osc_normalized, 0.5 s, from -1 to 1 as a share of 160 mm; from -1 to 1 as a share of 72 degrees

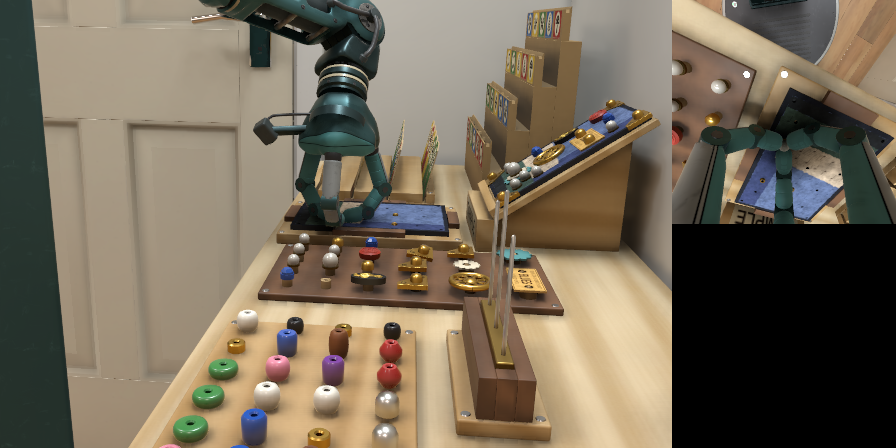R 265 -18 8, 1 0 -100, 60 80 1, 8, tips 0 -11 135, 11 6 135, -11 6 135. Base. Camera -110 -777 248, 42 86 -27, 90 -44 2

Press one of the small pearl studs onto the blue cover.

[-0.002, -0.003, -0.011, 0.000, 0.000, 0.000, 1.00, 0.000, -0.019, 0.020, 0.030, 0.020, 0.041, -0.026, 0.020, 0.033, 0.000, 0.000, 0.000]
